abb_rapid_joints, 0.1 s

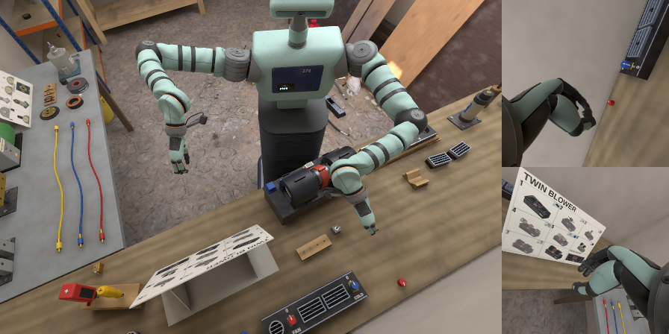R joints 103 105 -87 118 102 -75 72, 469 -384 314, 0 0 -100, 98 -18 0, 20, tips 13 23 105, 20 55 106, 5 56 105. L joints 80 41 -71 84 66 -114 103, 634 198 186, 10 46 -88, -95 -21 -22, 0, tips 15 -31 90, 16 -43 91, 6 -37 55. Torso joints 258. Base. Camera 914 -108 992, -54 -8 -84, -2 100 -8
T_ROB_R: MoveAbsJ [103.0,104.7,-87.2,118.3,102.3,-75.0,72.3], vmax, fine, tool0;
T_ROB_R: g_MoveTo 19.8;
T_ROB_R: Set_thumb [12.6,23.0,104.7];
T_ROB_R: Set_index [20.1,55.1,105.5];
T_ROB_R: Set_middle [5.4,55.7,105.2];
T_ROB_L: MoveAbsJ [80.5,40.9,-70.5,84.2,65.9,-113.6,103.1], vmax, fine, tool0;
T_ROB_L: g_MoveTo 0.0;
T_ROB_L: Set_thumb [14.7,-31.0,90.2];
T_ROB_L: Set_index [16.0,-42.6,91.5];
T_ROB_L: Set_middle [5.7,-37.4,55.3];
Set_torso [257.5];
Set_base [0.0,0.0,0.0];

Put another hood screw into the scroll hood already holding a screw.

T_ROB_R: MoveAbsJ [103.6,102.4,-86.8,118.3,102.5,-76.3,74.6], vmax, fine, tool0;
T_ROB_R: g_MoveTo 14.1;
T_ROB_R: Set_thumb [13.6,28.0,102.7];
T_ROB_R: Set_index [20.1,52.1,104.5];
T_ROB_R: Set_middle [5.4,51.6,104.2];
T_ROB_L: MoveAbsJ [84.2,39.2,-73.0,84.5,65.9,-117.1,99.5], vmax, fine, tool0;
T_ROB_L: g_MoveTo 0.6;
T_ROB_L: Set_thumb [14.8,-33.4,89.1];
T_ROB_L: Set_index [16.2,-40.6,90.4];
T_ROB_L: Set_middle [5.7,-36.4,56.4];
Set_base [0.0,0.1,0.0];
